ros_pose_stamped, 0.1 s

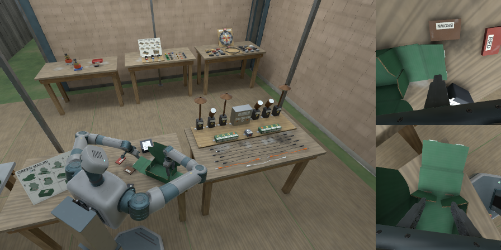R 580 -95 88, 0 0 -100, -100 -1 0, 69. L 576 251 98, 35 0 -94, -1 100 0, 0. Base. Camera -248 -691 1474, 68 35 -65, 45 -89 -1
right_pose: {position: {x: 0.5800, y: -0.0950, z: 0.0876}, orientation: {x: 0.709, y: -0.705, z: -0.001, w: 0.002}}
right_gripper: {position: 0.0693}
left_pose: {position: {x: 0.5758, y: 0.2513, z: 0.0985}, orientation: {x: -0.003, y: 0.984, z: 0.001, w: 0.180}}
left_gripper: {position: 0.0000}
base: {forward: 0.0000, left: 0.0000, turn_left: 0.000}

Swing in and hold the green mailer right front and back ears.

right_pose: {position: {x: 0.5767, y: -0.0952, z: 0.0781}, orientation: {x: 0.710, y: -0.705, z: 0.000, w: 0.001}}
right_gripper: {position: 0.0697}
left_pose: {position: {x: 0.5566, y: 0.3080, z: 0.0887}, orientation: {x: -0.003, y: 0.975, z: 0.000, w: 0.224}}
left_gripper: {position: 0.0002}
base: {forward: 0.0001, left: 0.0001, turn_left: 0.000}
